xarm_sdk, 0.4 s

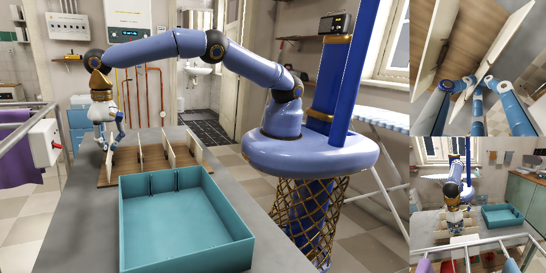R 687 -18 63, 0 1 -100, 100 -4 0, 1, tips 0 -11 146, 6 4 146, -6 4 146. Base. Camera 635 708 353, -32 -88 -34, -94 33 3
arm.set_servo_cartesian([687.4, -17.7, 63.4, -179.9, -0.5, 88.0])
arm.set_gripper_position(7)
arm.move_thumb(0.0, -11.1, 146.5)
arm.move_index(6.1, 3.8, 146.4)
arm.move_middle(-6.3, 3.8, 146.5)
base.move(0.0, 0.0, 0.0)

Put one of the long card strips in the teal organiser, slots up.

arm.set_servo_cartesian([687.4, -17.7, 70.0, -179.9, -0.5, 88.0])
arm.set_gripper_position(84)
arm.move_thumb(0.0, 7.9, 135.7)
arm.move_index(-15.7, -9.5, 128.6)
arm.move_middle(16.1, -9.3, 128.1)
base.move(0.0, 0.1, 0.0)
